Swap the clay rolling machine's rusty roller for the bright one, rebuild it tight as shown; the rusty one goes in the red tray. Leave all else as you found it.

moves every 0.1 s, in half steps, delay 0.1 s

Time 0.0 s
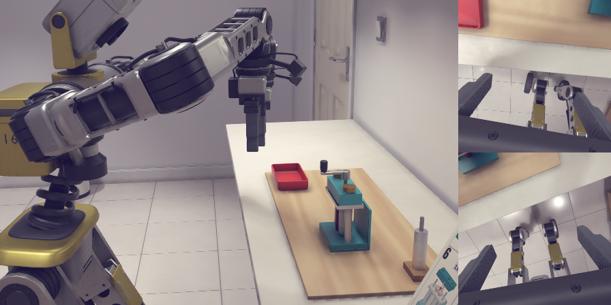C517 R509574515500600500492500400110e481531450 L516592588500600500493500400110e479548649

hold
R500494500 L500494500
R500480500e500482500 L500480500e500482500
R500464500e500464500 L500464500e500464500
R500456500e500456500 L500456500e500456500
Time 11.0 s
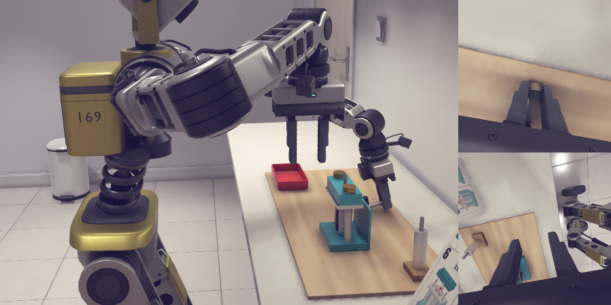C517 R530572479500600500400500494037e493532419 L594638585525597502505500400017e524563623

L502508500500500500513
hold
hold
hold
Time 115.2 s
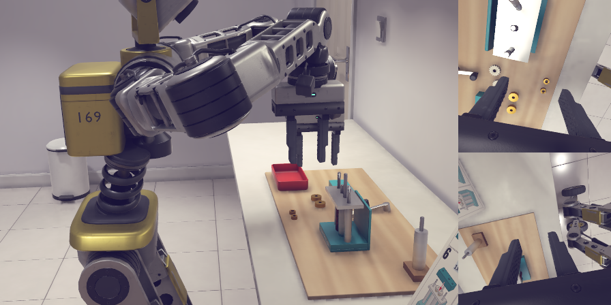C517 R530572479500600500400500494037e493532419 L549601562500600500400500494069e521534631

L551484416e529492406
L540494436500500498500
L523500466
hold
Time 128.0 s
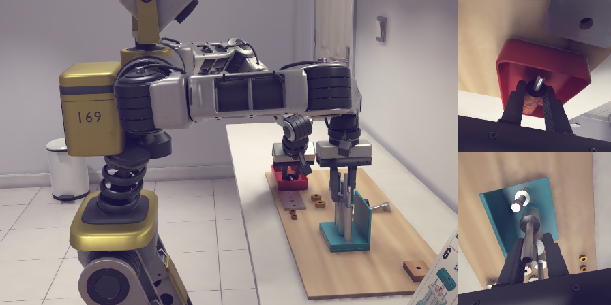C517 R559618549500600500400500494024e537543483 L539636639497582557400500495024e503551655

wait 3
R498498500
hold
L500498500502500500500
hold
hold
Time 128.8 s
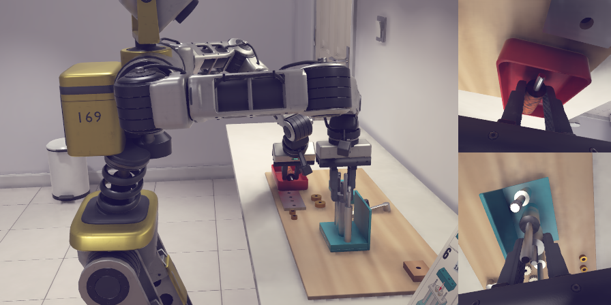C517 R559618549500600500400500494024e537543483 L539636639497582558400500495024e503551654

R498504500 L500504500
R498508500 L500508500
R500508500 L500508500
R500506500500500502512 L500506500500500500513
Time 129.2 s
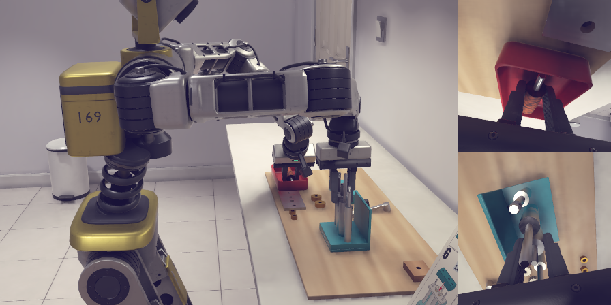C517 R559619549500600500400500494024e537544483 L539637639497582558400500495024e503552654

hold
hold
hold
hold
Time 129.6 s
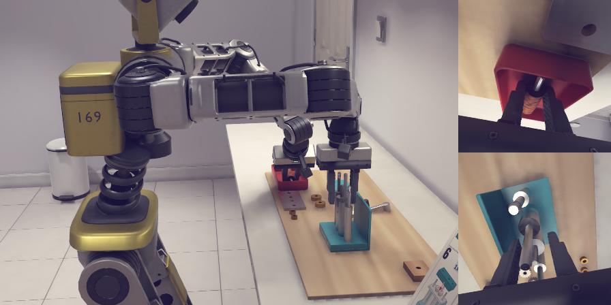C517 R559620549500600500400500494036e537544483 L539638639497582558400500495026e504552654

hold
R500496500 L498496500
R500478500 L498476500
R500454500 L501454496498500500507
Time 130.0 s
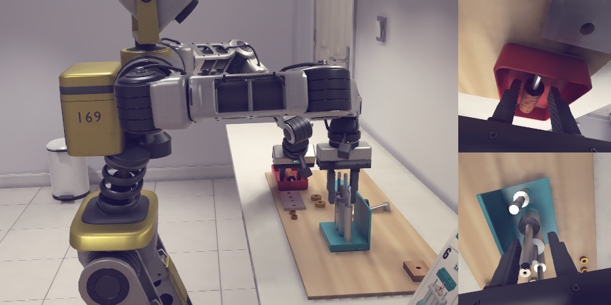C517 R559619549500600500400500494036e537544483 L539637639497582558400500495037e503552654

R500420500 L500442484492500500500
R499396498 L496444464482500500517
R495390486 L494466433467498498500
R491398469 L492494405453498497507e490496508
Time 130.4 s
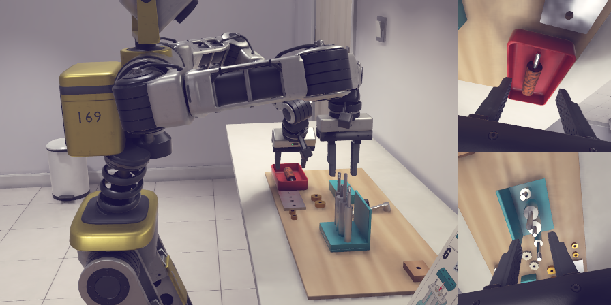C517 R559600549500600500400500494036e537536481 L539625633498587549400500495061e500547657

R484414438 L492516391447500497500e492506506
R474428411 L492526391445500497500e493516504
R469434398 L493528410453500499500e493520504
R468436395 L495522435465500500500
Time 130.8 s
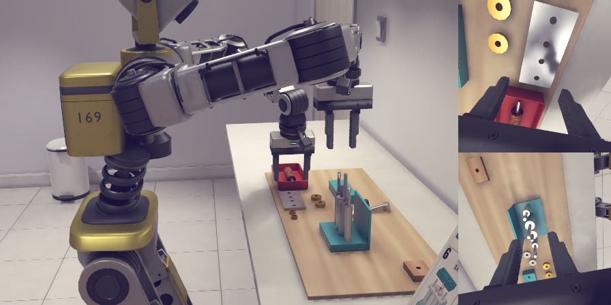C517 R554582533500600500400500494036e532526468 L537628610499599513400500495068e498548658

R464446393e446478402 L498514467480500499500
R459458389 L498506489
R451474389
R445490388
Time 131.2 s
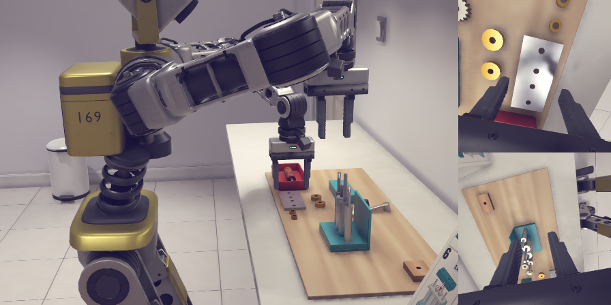C517 R545570507500600500400500494036e517522440 L536631604500600500400500495068e497550659

R443504389
R442512393
R452516412
R464512436
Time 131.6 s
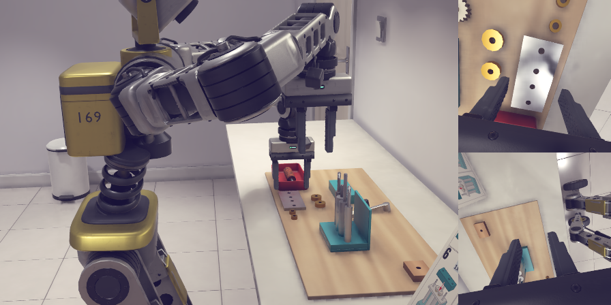C517 R533572484500600501400500494036e498531422 L536631604500600500400500495068e497550659

R481506467
R495502488
hold
R500502500
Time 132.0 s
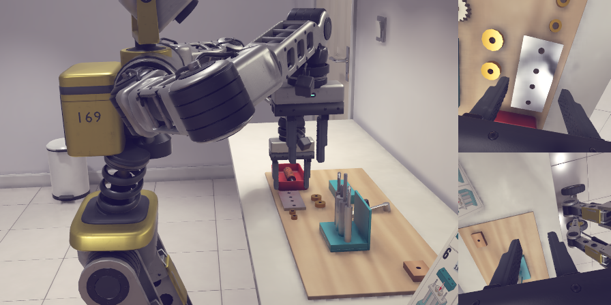C517 R530573480500600500400500494036e494533419 L536631604500600500400500495068e497550659

L500504498
L500524498
L500542498
L500540500
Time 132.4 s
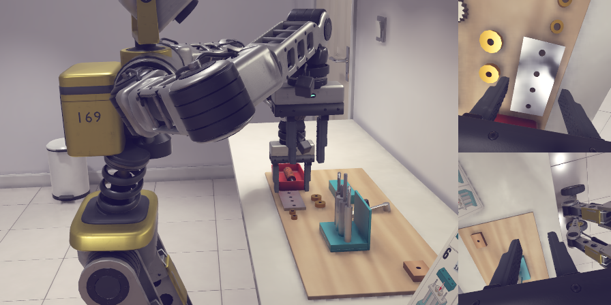C517 R530573480500600500400500494036e494533419 L537636604500600500400500495068e498553658

L500528500
L500516500
L500510500500500500460
L500504500500500500460
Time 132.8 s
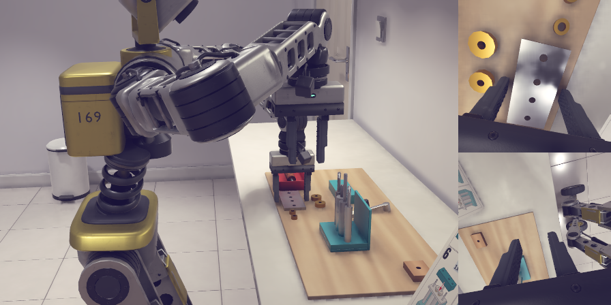C517 R530573480500600500400500494036e494533420 L537640604500600500400500495068e499554657

L500500500500500500460
L500500500500500500490
L500496500500500498490
L500478500500500500490
L502454499
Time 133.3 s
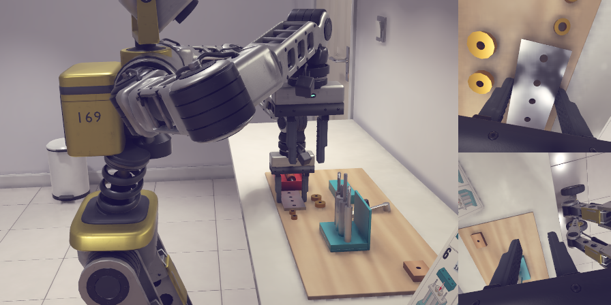C517 R530573480500600500400500494036e494533420 L537640604500600501400500495056e499555657

L510430484
L518414467e516464492
L528408451500500500500e534458478
L536408439e543462465
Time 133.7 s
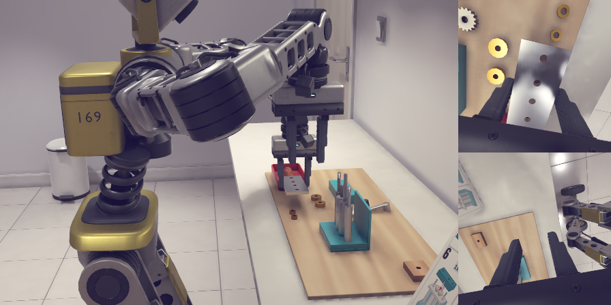C517 R530573480500600500400500494036e494533420 L539626600500600500400500495056e500549657

R500500500 L539412431e550460455
L542416428
L547428419
L551444410
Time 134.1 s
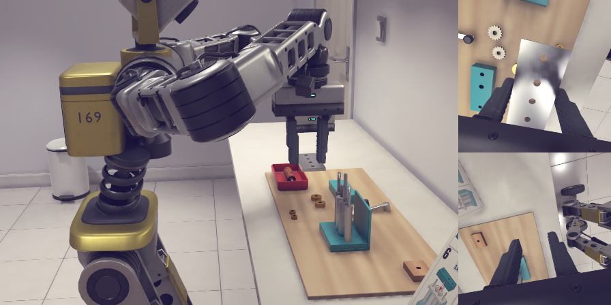C517 R530573480500600500400500494036e494533420 L547607586500600500400500495056e511540647

L557462403
L559474401
L558488399e544492397
L557496403
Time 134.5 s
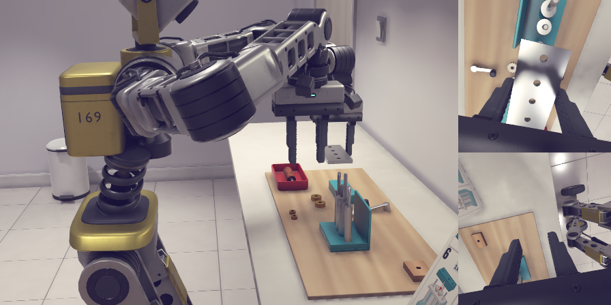C517 R530573480500600500400500494036e494533420 L559597565499600501400499495056e523537627

L549500419
L535502441
L520502470
hold
